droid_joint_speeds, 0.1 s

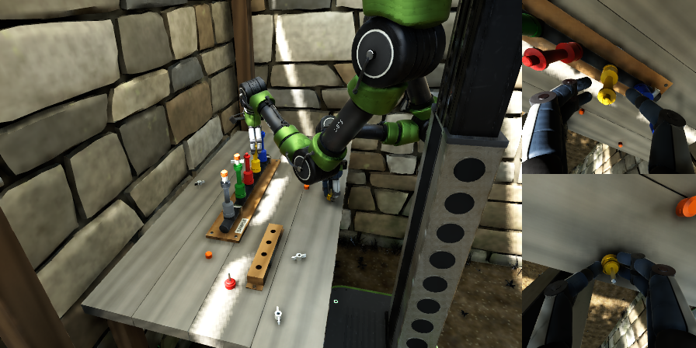R joints -17 -35 133 41 -101 89, 200 -111 821, -1 0 -100, 42 -91 0, 18, tips 0 -16 144, 12 19 146, -12 19 147. L joints -42 27 91 14 -84 159, 498 -182 950, -2 5 -100, 42 -91 -5, 48, tips 0 33 145, 12 -33 147, -12 -32 146. Torso joints 620. Base. Camera 133 889 1476, 27 -83 -50, -96 -28 -5

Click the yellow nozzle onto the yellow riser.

[0.33, 0.20, 0.16, 0.02, -0.27, 0.22, 0.98, 0.000, 0.000, 0.000, 0.000, 0.000, 0.000, 0.000, -0.011, -0.007, 0.07, -0.10, 0.53, 0.00, -0.40, 0.11, 0.62, 0.000, 0.000, 0.000, 0.000, 0.000, 0.000, 0.000, 0.000, 0.000, -0.001, 0.000, 0.000, 0.00]
